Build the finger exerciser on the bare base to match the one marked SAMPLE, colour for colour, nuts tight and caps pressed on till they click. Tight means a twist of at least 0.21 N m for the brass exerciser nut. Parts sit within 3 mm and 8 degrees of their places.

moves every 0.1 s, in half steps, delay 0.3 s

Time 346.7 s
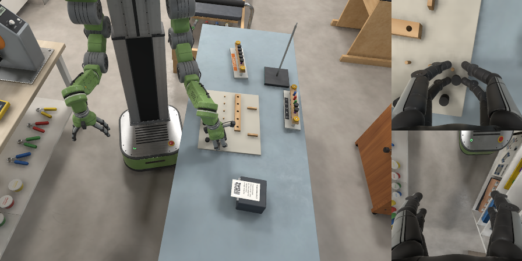C555 R397773434500600500598500518126t518426647i518574647m482574647r482426647e398733508 L546779430534594501503500400014t518514646i518484647m482482647r482517647e505737502

Lt500495500i500505500
Lt500495500i500505500
Lt500496500i500505500
Li500505500
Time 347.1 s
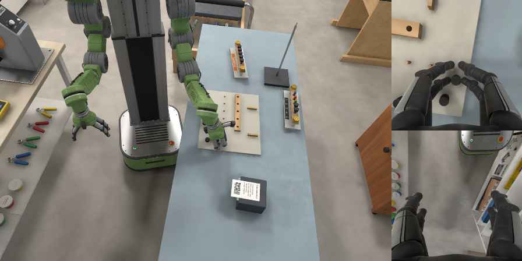C555 R397773434500600500598500518126t518426647i518574647m482574647r482426647e398733508 L546779430534594501503500400004t518509646i518489647m482480647r482517647e505737502

Lt500497499i500505498m500506499r500495499
Lt500497498m500506498
Li500504497
Lt500496498i500505497m500506498r500494498
Li500505498
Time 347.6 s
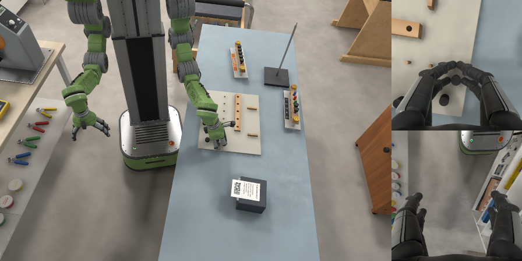C555 R397773434500600500598500518126t518426647i518574647m482574647r482426647e398733508 L546779430534594501503500400000t518506647i518493647m482482647r482516646e505737502

hold
L501496503
L508472507
L517450514
